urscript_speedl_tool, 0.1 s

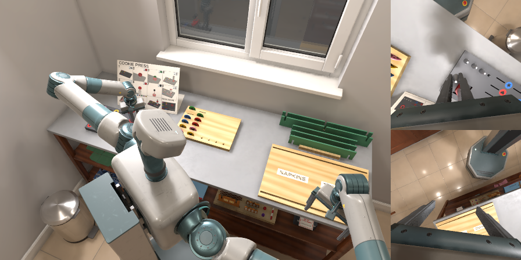R 420 996 391, 0 100 0, -60 0 80, 128. L -393 1226 1096, 0 100 0, -95 0 -32, 19. Base. Camera 1330, -3 77 64, 100 4 0

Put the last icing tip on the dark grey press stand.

speedl(in_tool([0.000, 0.000, 0.000, 0.00, 0.00, 0.00]), a=5) # right
rq_move(0) # right
speedl(in_tool([-0.088, 0.226, -0.016, 0.03, 0.00, -0.49]), a=5) # left
rq_move(255) # left
set_base([0.000, 0.000, 0.00])
